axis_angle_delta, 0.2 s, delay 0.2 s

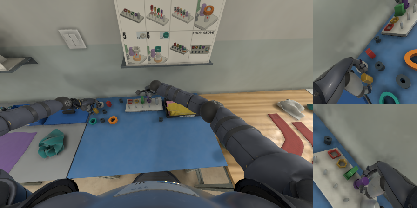R 657 56 60, 1 0 -100, 93 38 1, 19, tips 15 28 124, 24 62 125, 6 62 124, -10 43 56, -22 42 51. L 559 444 34, 0 0 -100, -95 30 0, 43, tips 15 -18 124, 24 -76 125, 6 -76 125, -10 -40 66, -21 -39 60. Base. Head 0 52. Camera 125 0 657, 62 0 -79, 0 -100 0

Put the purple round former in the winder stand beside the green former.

right position: -0.1 0.0 -0.8; rotation: 1.00 0.02 -0.01 0.1; gripper: 0.4; thumb: 0.3 1.7 -0.5; index: -0.2 -1.2 -0.4; middle: 0.0 -0.4 -0.2; ring: 0.0 0.0 0.0; little: 0.1 -0.1 0.0
left position: 0.0 0.0 0.0; gripper: 4.3; thumb: 0.0 0.0 0.0; index: 0.0 0.0 0.0; middle: 0.0 0.0 0.0; ring: 0.0 0.0 0.1; little: 0.0 0.0 0.0
base: 0.0 0.0 0.0
head: 0.1 0.0
